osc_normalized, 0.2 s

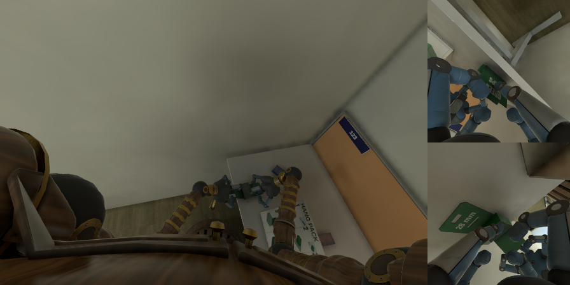R 408 -173 43, -26 55 -79, -34 72 61, 16, tips 0 -1 178, 34 0 132, 0 34 132, -34 0 132. L 394 -56 50, 28 -65 -71, -28 65 -71, 14, tips 0 0 179, 34 0 132, 0 -34 132, -34 0 132. Base. Camera 98 14 1089, 51 10 -85, 20 -98 0

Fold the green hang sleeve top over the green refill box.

[0.004, 0.006, 0.010, 0.000, 0.000, 0.000, 0.68, 0.000, 0.002, 0.005, 0.000, 0.000, 0.000, 0.000, 0.000, 0.000, 0.000, 0.000, 0.000, 0.090, -0.094, 0.053, 0.004, -0.004, -0.112, 0.86, 0.000, 0.000, 0.000, 0.000, 0.000, 0.000, 0.000, 0.000, 0.000, 0.000, 0.000, 0.000, 0.000, 0.000, 0.000]
